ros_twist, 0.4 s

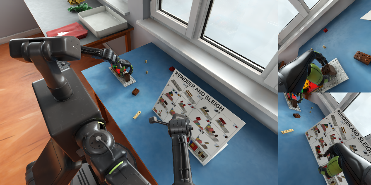R 381 -243 146, 1 -1 -100, 82 57 0, 22, tips 15 21 124, 15 72 125, 6 43 74, -10 40 66, -21 39 60. L 441 304 66, 0 -2 -100, -100 1 0, 37, tips 15 -20 124, 24 -72 126, 6 -72 125, -10 -41 58, -22 -41 53. Base. Camera 32 -482 875, 36 55 -75, 82 -57 -2

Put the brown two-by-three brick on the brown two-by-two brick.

right_twist: {linear: {x: 0.000, y: 0.000, z: 0.000}, angular: {x: 0.00, y: 0.00, z: 0.00}}
right_gripper: {position: 0.022}
right_thumb: {thumb_x: 0.000, thumb_y: 0.000, thumb_z: 0.000}
right_index: {index_x: 0.000, index_y: 0.000, index_z: 0.000}
right_middle: {middle_x: 0.000, middle_y: 0.000, middle_z: 0.000}
right_ring: {ring_x: 0.000, ring_y: 0.000, ring_z: 0.000}
right_little: {little_x: 0.000, little_y: 0.000, little_z: 0.000}
left_twist: {linear: {x: 0.000, y: -0.016, z: 0.053}, angular: {x: 0.00, y: 0.00, z: -0.04}}
left_gripper: {position: 0.036}
left_thumb: {thumb_x: 0.000, thumb_y: 0.000, thumb_z: 0.000}
left_index: {index_x: 0.000, index_y: 0.000, index_z: 0.000}
left_middle: {middle_x: 0.000, middle_y: 0.000, middle_z: 0.000}
left_ring: {ring_x: 0.000, ring_y: -0.004, ring_z: 0.007}
left_little: {little_x: 0.002, little_y: 0.007, little_z: 0.010}
cmd_vel: {linear: {x: 0.000, y: 0.000}, angular: {z: 0.000}}
